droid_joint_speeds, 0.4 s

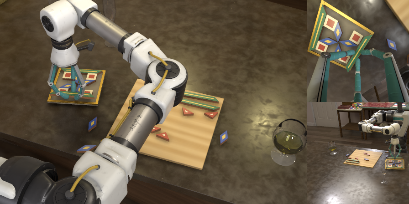R joints 102 9 -83 81 -90 97 54, 539 117 866, 0 0 -100, -95 -32 0, 21, tips 0 -17 199, 14 9 199, -15 8 199. Torso joints 212. Base. Camera -238 -502 1820, 64 28 -72, 40 -92 0

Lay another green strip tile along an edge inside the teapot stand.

[0.00, -0.02, -0.03, 0.00, -0.02, 0.01, -0.01, 0.96, 0.000, 0.000, 0.000, 0.000, 0.000, 0.000, 0.000, 0.000, 0.000, 0.000, 0.000, 0.000, 0.000]
